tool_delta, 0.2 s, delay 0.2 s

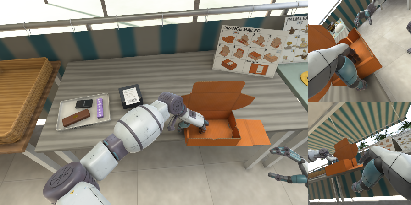R 510 814 278, -88 29 37, 13 -61 78, 84, tips 21 6 153, 30 110 155, 6 110 154. L 151 785 447, -3 99 11, -100 -3 1, 87, tips 21 -5 153, 30 -112 155, 6 -112 154. Base. Camera 1590, -3 78 63, 100 4 0

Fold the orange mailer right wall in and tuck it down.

R462484514496503511501t500499500i500500500m500500500 L501500509496500500503t500500500i501495499m500500500 B500500500
